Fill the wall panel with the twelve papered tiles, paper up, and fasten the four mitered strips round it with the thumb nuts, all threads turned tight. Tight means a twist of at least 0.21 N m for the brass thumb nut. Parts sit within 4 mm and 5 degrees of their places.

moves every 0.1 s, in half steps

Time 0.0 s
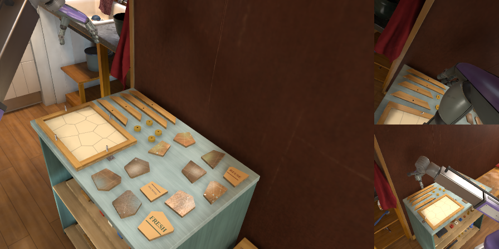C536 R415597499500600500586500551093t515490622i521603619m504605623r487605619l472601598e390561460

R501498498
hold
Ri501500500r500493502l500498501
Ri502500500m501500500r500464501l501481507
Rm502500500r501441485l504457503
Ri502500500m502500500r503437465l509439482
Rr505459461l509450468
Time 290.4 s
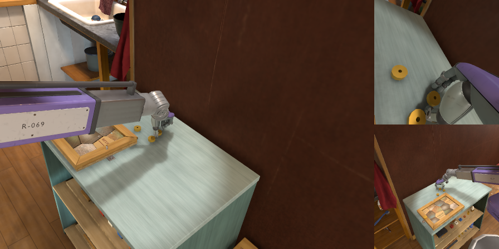C536 R492674473499600500517500599037t515522622i524574623m506574623r491531578l482532570e476616426

hold
Rt500504500i500496500m500495500
Rt500504500i500496500m500495500
Rm500495500
Rt500504500i500496500m500495500
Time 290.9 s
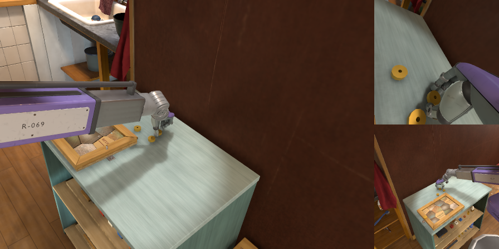C536 R492674473499600500517500599024t515528622i524568623m506567623r491531578l482532570e476616426

Rt500499500i500496500m500501500
Ri500496500m500501500
Ri500496500
Rt500501500i500498500m500499500
Rt501508498i500498499m500496498l501500500
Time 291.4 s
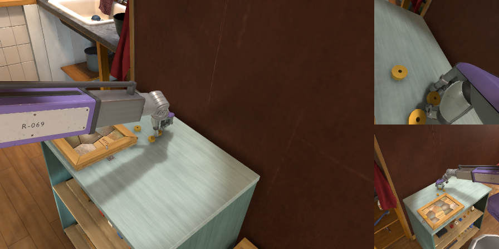C536 R492674473499600500517500599024t515526622i524563623m506567623r491531578l482532570e476616426

Rt501511497i499497499m500495498r500499496l501499496
Rl502499496
Rt501510497i499495499m500495499r500499496
Rt501512497i499494499m500494498r500499496l502500496
Rt501513496i499493498m500493497r500499496l501499496
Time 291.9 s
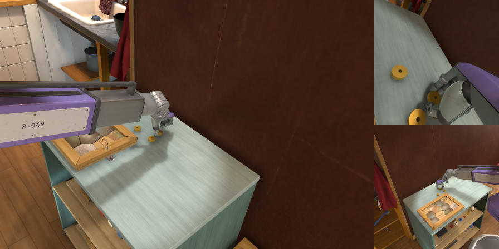C536 R492674473499600500517500599021t515529622i523564623m506566623r492530574l483531566e476616426

Rm500492497r500499496
Rt501514495i499493498r500499496l501499496
Rr500499496
R499486497t501515495r500499496l501500497
R499462497501498498500i499492498m499492497r500499496
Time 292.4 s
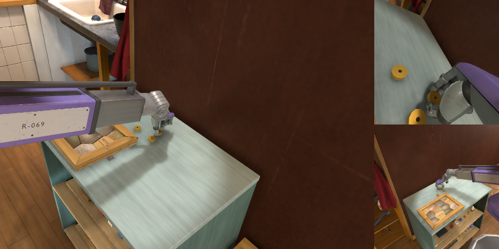C536 R492674473499600500517500599020t516529621i523563622m507565622r492529569l484530560e476615426

R489442500501484498500m499491497r500500496l500501499
R474432504500460500500t501516495r500500496l500501499
R459438509500438500500t501517494i499491498l500501499
R452454510500426500500t501519494m500490497r500500497
R448472510499420502500
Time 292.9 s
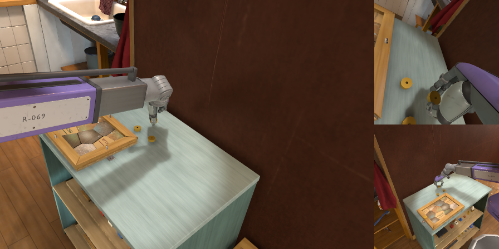C536 R485660474501600500481500598020t515529621i524563623m506565623r492528565l483531557e478604429

R448482510499418502500m500490496
R446490509499418502500t501518494i498491498r500501498
R446494509499418502500
R448498510499418502500
R447498512499416502500
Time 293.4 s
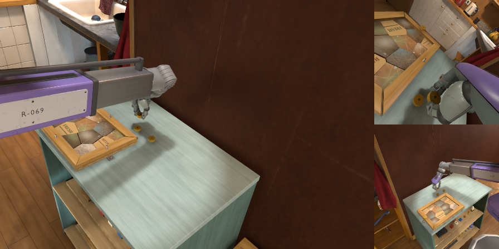C536 R472658477501600500422501563019t515530622i524563623m506565623r492529564l483531557e481602443

R448500510499418502500
R445500511499418502500
R446500509499418502500
R447498512499418502500
R448498510499418502500
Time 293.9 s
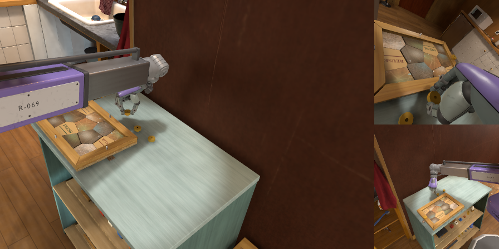C536 R459658480500600500400500498019t515530622i524563623m506565623r492529564l483531557e474603463

R448498510499418502500
R448498510498420499500
R450498511498426499500
R455500509498434499500
R460504507499442502500
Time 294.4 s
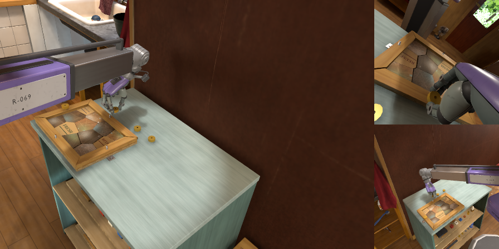C536 R447658483500600500422500438019t515530622i524563623m506565623r492529564l483531557e457603480

R470510504500454500500
R477518503500466500500
R487516501500478500500
R494510499
hold
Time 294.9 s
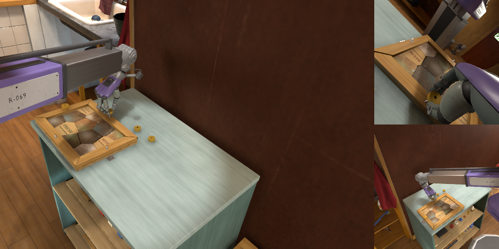C536 R442662484500600500441500419019t515530622i524563623m506565623r492529564l483531557e447607485

hold
hold
R501498498
R502502496
R502504496
R501506498
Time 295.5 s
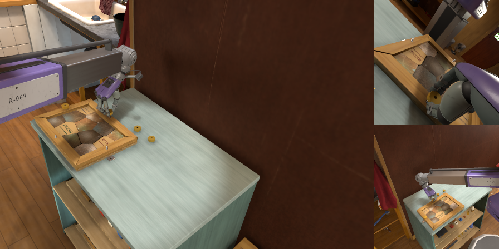C536 R442663484500600500441500419019t515530622i524563623m506565623r492529564l483531557e447607485

R501504498
R501504498
R501504498
R501506498
R499506497
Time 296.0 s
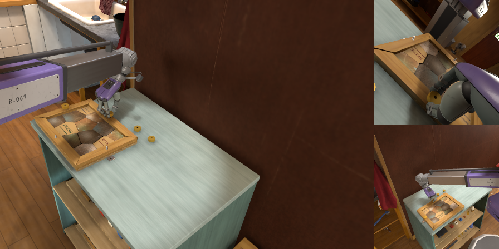C536 R442665484500600500441500419019t515530622i524563623m506565623r492529564l483531557e447609485

R499506497
hold
hold
hold
R499500497500548500500t501517494i499492498m499491497
R497500497500598500500t501515495i499493498m499492497
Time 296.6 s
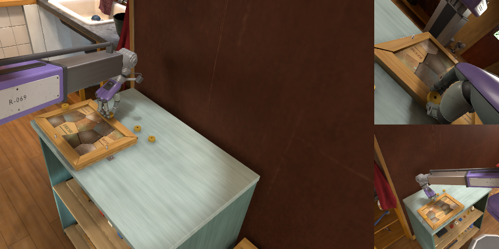C536 R442666484500600500434500425020t515529622i524563623m506565623r492529564l483531557e449610484

R498500495502626501500t501514495i499494498
R497500497502628501500t501513496
R496498498502628501500i499495499m500493498
R496498498502628501500
R496498498502630501500t502513496m500494498
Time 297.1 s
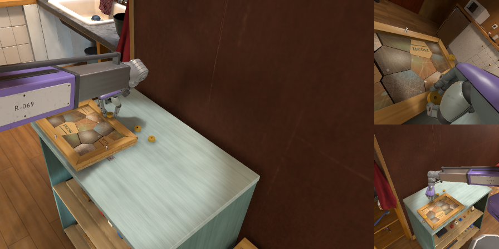C536 R441666484500600499403501523020t514528622i524562623m506565623r492529564l483531557e458609459

R498498499502630501500
R498500499503630499500i499496499
R498500499503628499500
R498498499503620499500
R498498499501610498500
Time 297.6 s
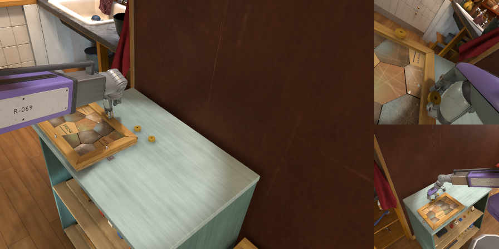C536 R441666485499600499475501597020t514529622i523563623m506565623r492529564l483531557e442608437

R498498499501602498500
R500498500502598496500
R500498500502596496500t502511497
R500498500501598498500
R500498500501602498500
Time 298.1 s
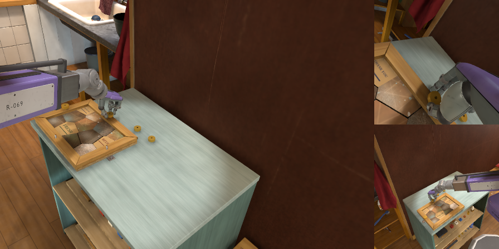C536 R441666485499600499555501583020t514530622i523563623m506566623r492529564l483531557e423608436

R502498501501612498500
R503498499500620496500
R503498499499626497500
R503498499499630497500
R503498499498628499500
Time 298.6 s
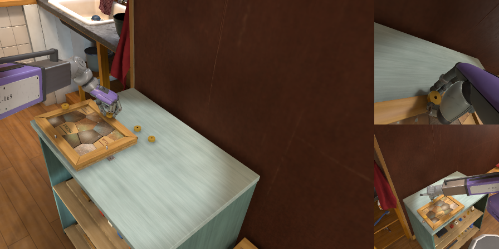C536 R441666485499600501600501497020t515529622i523563623m506566623r492529564l483531557e411609457

R503498497498628499500
R502498496498630499500
R502498496497630501500
R502498496497630501500
R502498496497628501500
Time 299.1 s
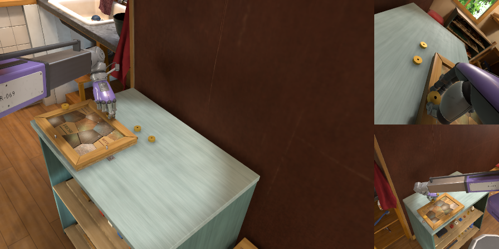C536 R442666485500600501542501409020t515529622i523563623m506565623r492529564l483531557e423610483

R500498496497606501500
R499496497499560502500
hold
hold
hold
R497498497t500506498i500497499m500496498
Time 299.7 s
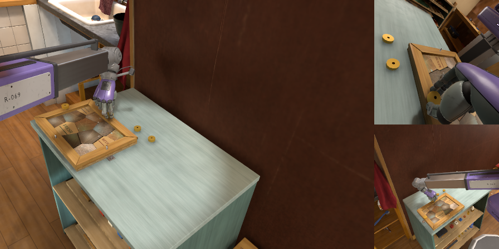C536 R442666485500600500495500400020t515529622i523563623m506565623r492529564l483531557e434610488

R495498496500498500500t500501500i500499500m500499500r500500499
Rt500499500i500501500m500501500r500500501
R496498498500488500500r499500500
R498498499500448500500t499500500i500501500m500502500r500500499
R499498497500402500500t499500500i500501500m500502500r500500499
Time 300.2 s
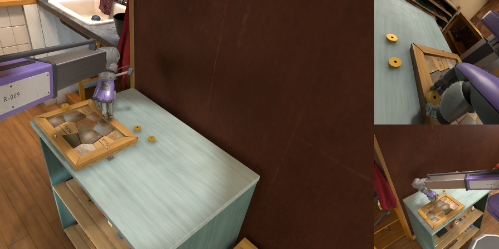C536 R442666485500600500508500400024t516527622i524565623m506566623r492529565l483531557e430610488

R499496497500374500500t499496500i500505500m500505500
R499496497500368500500t499496499i499506500r499501506l500500506
R501496498501366498500i499507500r499501507l500500505
R501496498501368498500t500499500i500503500r499500505l499501509
R501496498501368498500r500501503
